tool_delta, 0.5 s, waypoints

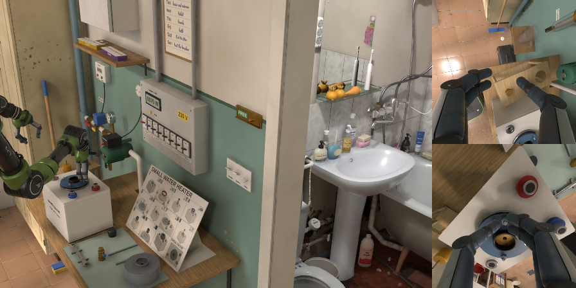R -563 968 1855, 0 100 0, 1 0 -100, 11, tips 0 -15 145, 12 13 146, -12 13 147. L -867 886 2090, 11 94 33, 91 -22 35, 42, tips 0 30 146, 12 -28 146, -12 -29 147. Base. Camera 1207, 0 40 92, 100 -1 0

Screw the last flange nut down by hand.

R499501501499500408501t500500500i500501501m500500500 L500500500500500500501t500500499i500500500m500500500 B500500500
